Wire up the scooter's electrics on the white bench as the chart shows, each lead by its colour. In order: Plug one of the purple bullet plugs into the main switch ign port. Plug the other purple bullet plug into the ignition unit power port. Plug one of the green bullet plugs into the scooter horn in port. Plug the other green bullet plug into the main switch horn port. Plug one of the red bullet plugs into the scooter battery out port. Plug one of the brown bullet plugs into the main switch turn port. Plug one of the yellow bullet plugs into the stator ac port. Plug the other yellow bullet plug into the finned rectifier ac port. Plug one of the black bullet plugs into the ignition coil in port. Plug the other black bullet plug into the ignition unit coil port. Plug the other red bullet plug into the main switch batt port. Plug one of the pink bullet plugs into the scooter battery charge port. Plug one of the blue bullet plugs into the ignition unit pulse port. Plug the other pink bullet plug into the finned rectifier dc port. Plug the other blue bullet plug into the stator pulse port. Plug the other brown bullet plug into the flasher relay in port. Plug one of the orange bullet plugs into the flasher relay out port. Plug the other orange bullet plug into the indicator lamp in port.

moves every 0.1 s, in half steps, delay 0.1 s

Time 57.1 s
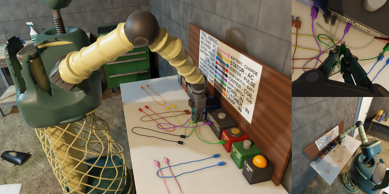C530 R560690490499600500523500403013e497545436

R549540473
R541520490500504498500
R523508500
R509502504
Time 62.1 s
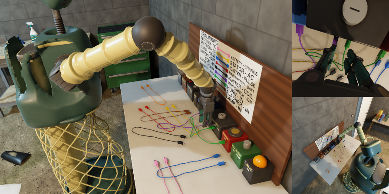C530 R565688494500600500519500402034e500545441

R412492576500458500500e494468526
R409502581500446500500e502480531
R410506583500438500500e506486533
R409510581499432502500e511494536
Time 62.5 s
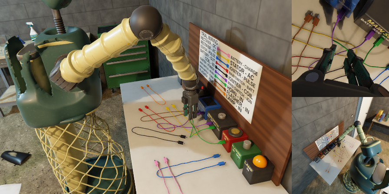C530 R546688512501600500555499416034e499539448

R411510580499428502500e514498540
R415510579500426502500e515500544
R417510579502424501500e516502547
R417510579500426500500e518504553
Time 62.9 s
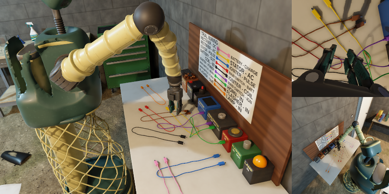C530 R527690529500600500591500459034e503538459

R414512577500426500500e519506559
R412512578500426502500e519506567
R413510580500428502500e517506576
R412512582500432502500e517508584
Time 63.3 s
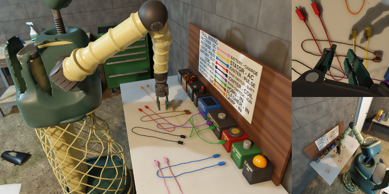C530 R508693547500600499599500514034e507539475

R413514580500438500500e516510589
R423516571502448500500
R434520558502460501500
R453528541500474502500
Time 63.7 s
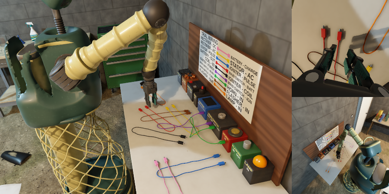C530 R491696562500600500585500552034e510541494

R473530525500486500500
R488522511502494500500
R497512503
R502504500500500502500
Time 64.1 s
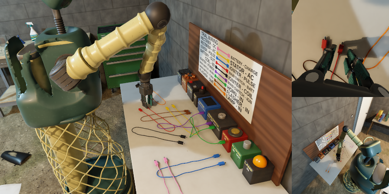C530 R487701566501600500581500558034e511545501

R502502500e504508493
R500502500500500500500e503506495
hold
hold
